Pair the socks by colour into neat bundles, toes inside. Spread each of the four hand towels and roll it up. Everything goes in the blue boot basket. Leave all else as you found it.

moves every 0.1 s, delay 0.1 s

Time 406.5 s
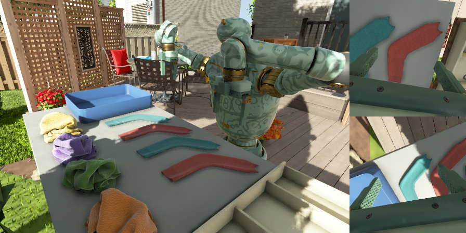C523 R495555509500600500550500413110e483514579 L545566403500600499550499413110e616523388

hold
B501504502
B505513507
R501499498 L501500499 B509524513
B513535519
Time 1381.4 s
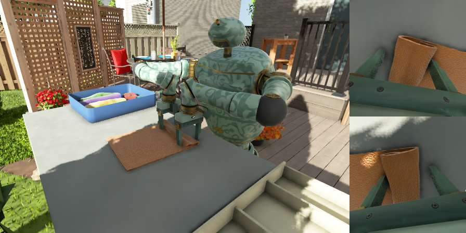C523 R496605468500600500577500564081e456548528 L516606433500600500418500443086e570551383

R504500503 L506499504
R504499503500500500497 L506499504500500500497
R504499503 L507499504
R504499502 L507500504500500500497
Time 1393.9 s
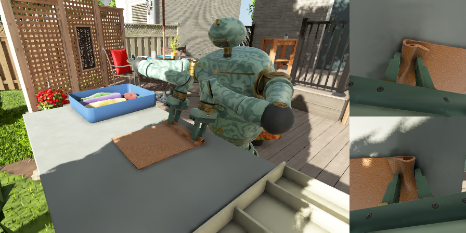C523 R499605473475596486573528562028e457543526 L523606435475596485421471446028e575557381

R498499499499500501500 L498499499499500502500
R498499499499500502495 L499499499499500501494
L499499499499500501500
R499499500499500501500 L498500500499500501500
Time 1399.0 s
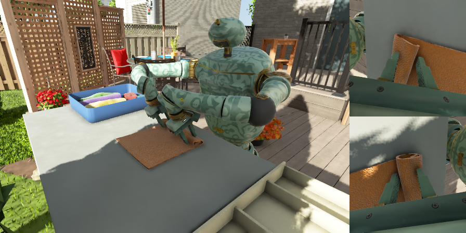C523 R492602468536591522569458559035e456550527 L516603431536591522426542448035e563553387

R493498496498500504500 L494499496498500504500
R493499495498500504504 L493498496498500504504
R491498494497500506500 L490498494496500505500
R489497494495500508500 L488497493495500507500
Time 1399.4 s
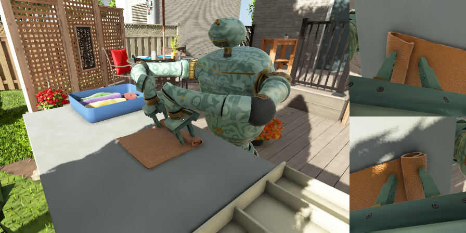C523 R488601466530594519572465560044e456548526 L513602428530594518423535446044e563553387

R491493495494499509500 L492494495495500509500
R495490497494500509505 L497490498494500510505
R499489499494500509500 L498488499494500510500
R500489500494500510500 L499489499494500509500
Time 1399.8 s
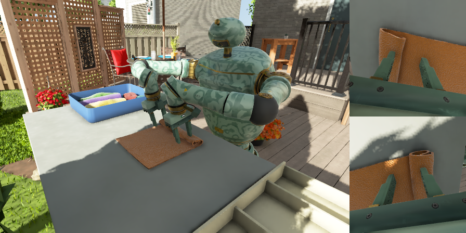C523 R486598465517598510575481563049e456545528 L510599427516598510419519444049e565551386

R505491503493500511500 L505491503493500511500
R511493506493500512503 L511493507492500512503
R514493508492500513500 L514494509492500512500e513502493
R513494508492500513500 L514495508492500513500e512502494
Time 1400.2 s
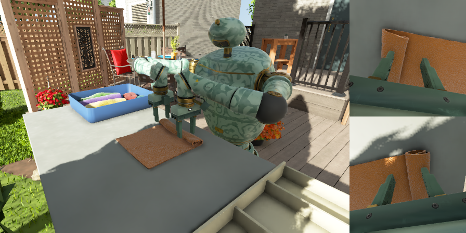C523 R489595467498600499577502564052e456541531 L513595429498600499418498443052e570550383

R513494508492500513500 L514495508492500513500
R513494508493500512500 L513494508493500511500
R508496505496500507500 L508496505496500507500
R503499502499500502503 L502499502499500502503
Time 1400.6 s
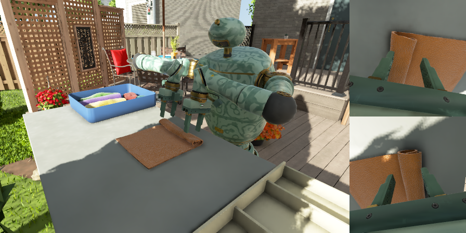C523 R494593470482598489575521562052e456538530 L518593432482598489420479444052e574549381

hold
hold
L501499501
hold
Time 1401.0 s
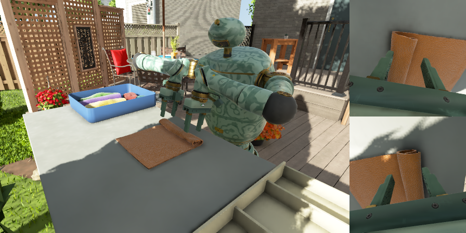C523 R494593470482598489575521562055e456538530 L518593432482598490420479444055e574549381

hold
R502505501500496500497 L503506502499497500500
R504511501500493501500 L505512504499493501500
R504514501500492501500 L506514505499492501500
R503514500499492501500 L506514504499493500500
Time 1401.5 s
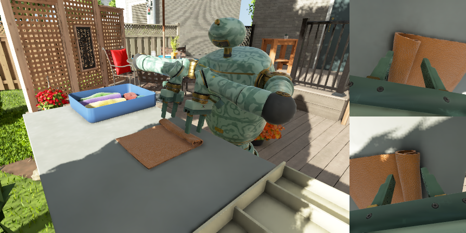C523 R495596470482598488571522567052e456540530 L519597433482598487424478439055e573550382

R502514500499495500500 L504513503500496500500
R501513501 L502513501
R501513501 L501514500
R500512500500500501493 L500512500500500500493
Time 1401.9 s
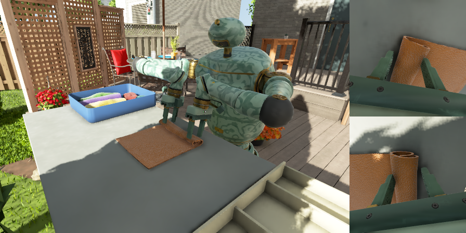C523 R495602470483597486567522571052e455544530 L521603434483598486427478435055e573554382

R499507500499500501500 L499507500499500501500
R499502499498500502495 L499502499498500502488
R498499499498500503500 L498500499498500503500
R498499498498500503492 L497500498498500503491
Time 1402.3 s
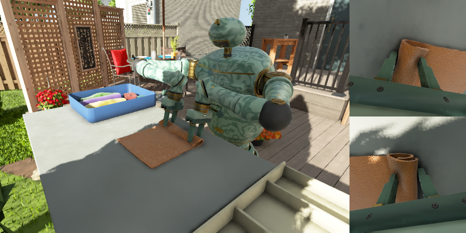C523 R495605470480597484566525571040e455544529 L520606434481597484427475436042e573555382

R498500498498500502500 L497500498498500502500
R498499499499500502496 L498499498498500502495
R498499499499500502500 L498500498499500502500
R498499498499500501494e501495500 L499500498499500502493
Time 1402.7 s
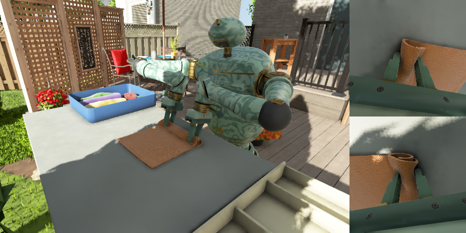C523 R494605469477596482565529570028e456544529 L519606433478596482428471437029e573555382

R498499499499500501500 L499499499
R499499499499500501494 L499499499499500501494
R498499499499500501500 L498499498499500501500
R498499499499500502500 L498499498499500501500
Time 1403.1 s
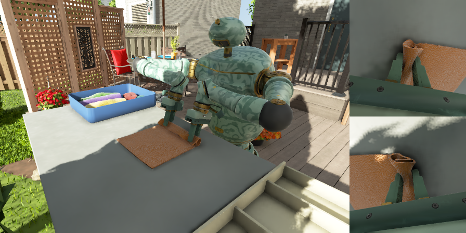C523 R493604468476595480565531570019e456543529 L518606432476595481429469437019e573555382

hold
hold
hold
R500500500500500500492 L500500500500500500492
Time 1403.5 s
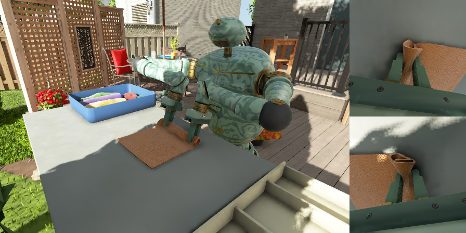C523 R493604468474594480564532570019e456542529 L518605432475595480429468437019e573555382

hold
hold
L500500499
R500499501500500500492 L500500499499500500492
R499499500
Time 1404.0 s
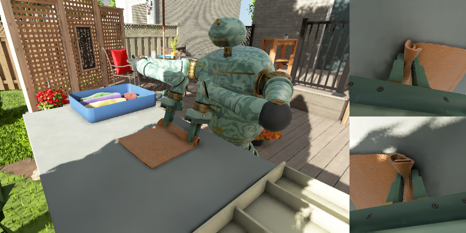C523 R493604468474594479564533569016e456542529 L518605431475595480429468437013e573555382

L500500500500500500500
hold
hold
R503498503504500496500 L503498502503500496500
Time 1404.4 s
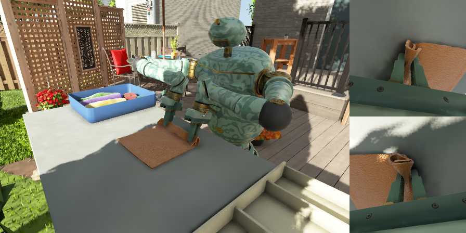C523 R493604467475594479564533569015e456542529 L518605431475595480429468437013e573555382

R506496504507500492500 L506496504506500493500
R507495505508500491500 L507495504507499491500e501498499
R506494505508500491500 L507494504507499491500
R506494504508500490500 L506494504508500490500
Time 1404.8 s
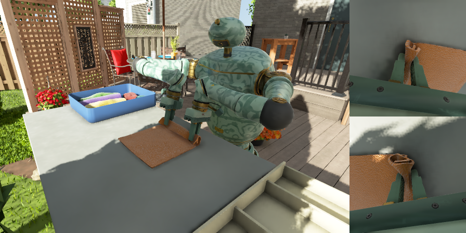C523 R495602469485598489567519572015e456543530 L520603433485598488427481434013e573554382

R506494504508500490500 L505493504509500490500
R505494504509500490500 L505493504509500489500
R505493504509500489500 L505493504508500489500
R505493504508500489500 L505493503508500490500
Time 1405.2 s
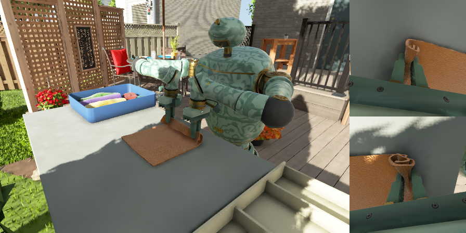C523 R497600470501600501569499573015e456543529 L522601434501600501426501433012e573551382

R505494504508500490500 L505493503509500490500
R503496502509500490500 L504495502509500489500
R501498501509500490500 L503498501508501489500
R501499501508500489500 L501499501508501489500
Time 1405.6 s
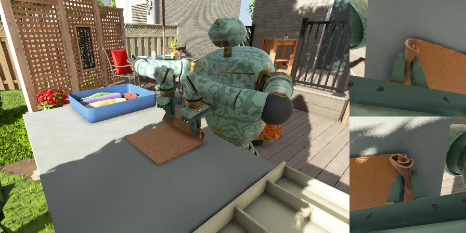C523 R499598472517598514567478571015e456545528 L524598435517598514427522435012e572550382

R502499501508500489500 L501499501509500489500
R501499501509500490500 L502498500509500490500
R501499501509500490500 L501499499508500490500
R499502500508500490500 L499502499508500490500
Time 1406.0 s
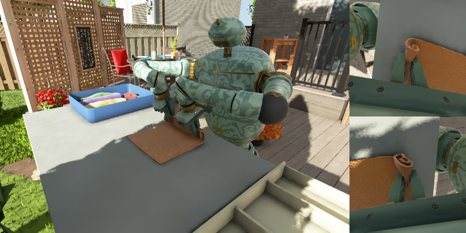C523 R499597472532591526562459567012e457547525 L524598435532591526432541439012e569550384

R497506499507500492500 L498505498507500491500
R493507495504500495496 L495507495504500494500
R490506493 L493506493
R491504494 L494504494
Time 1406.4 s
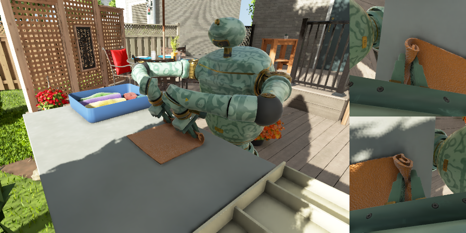C523 R497599470542584533556447563012e458548522 L522601434542585533437553443012e566552386

R493503496 L496502496
R494503497 L496502497
R495503497500500502510 L496502497499500501510
R495502496499500503500 L496501496498500502508
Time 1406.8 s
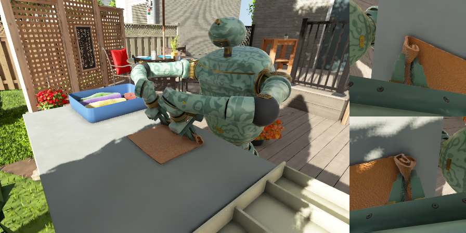C523 R494601467542584533557447563012e458548520 L520602432542585533437553443017e565553386

R495500496497499505516 L496500496497500503512
R495499496495499506500 L496500496497500504500e501504499
R494499496495500506504 L495500496496500505519
R494499495497501504500 L494499496497500504500
